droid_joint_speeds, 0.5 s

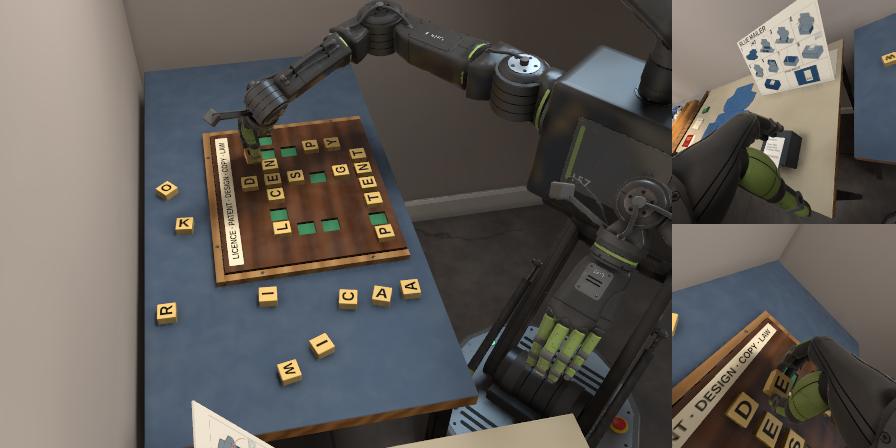R joints 85 94 -94 90 57 -97 116, 291 -676 77, 0 0 -100, -48 -87 0, 29, tips 15 25 124, 23 70 125, 6 69 125, -10 42 56, -22 41 51. L joints 105 36 -84 129 71 -95 92, 402 79 221, 1 0 -100, -100 0 -1, 96, tips 15 12 123, 21 -106 124, 4 -106 125, -13 -107 122, -28 -104 102. Torso joints 363. Base. Camera 1033 221 1016, -53 -47 -71, -67 75 0

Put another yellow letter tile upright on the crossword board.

[0.02, 0.31, -0.20, -0.17, 0.01, 0.30, -0.14, 0.85, 0.000, 0.000, 0.000, 0.000, 0.000, 0.000, 0.000, 0.000, 0.000, 0.000, 0.000, 0.000, 0.000, 0.000, 0.000, 0.00, 0.00, 0.00, 0.00, 0.00, 0.00, 0.00, 0.00, 0.000, 0.000, 0.000, 0.000, 0.000, 0.000, 0.000, 0.000, 0.000, 0.000, 0.000, 0.000, 0.000, 0.000, 0.000, 0.000, 0.000, 0.000, 0.000]
